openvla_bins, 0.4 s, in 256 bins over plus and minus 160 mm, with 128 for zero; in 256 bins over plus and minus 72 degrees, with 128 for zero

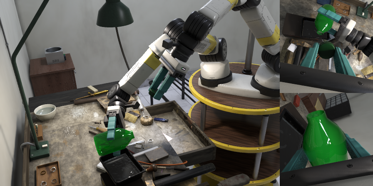R -91 181 1004, -1 65 -76, -18 -75 -64, 77. L 54 -2 994, -50 80 32, -34 -52 78, 37. Camera 818, -5 -88 -47

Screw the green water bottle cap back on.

167 98 137 132 157 85 166 128 128 128 128 128 128 62
